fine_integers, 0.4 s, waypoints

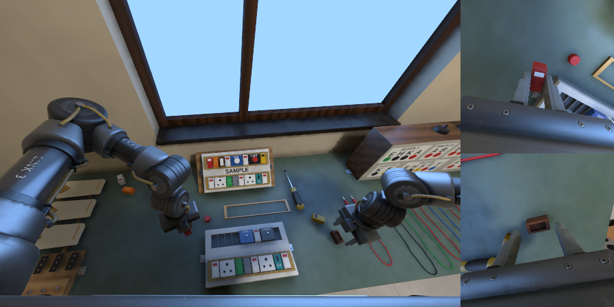R 324 -408 60, 0 0 -100, -98 -18 0, 60. L 334 156 92, 0 0 -100, 41 -91 0, 22. Base. Head 0 48. Camera 130 0 705, 67 0 -74, 0 -100 0
32377,-40813,5959,-24097,20143,-39,5976,33441,15634,9245,-30684,-6625,-86,2212,0,0,0,14,8372

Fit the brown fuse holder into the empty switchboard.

32346,-40821,5969,-24091,20138,-36,5976,30276,6171,9308,-31358,-2080,-67,1775,-21,0,-5,-2,8373
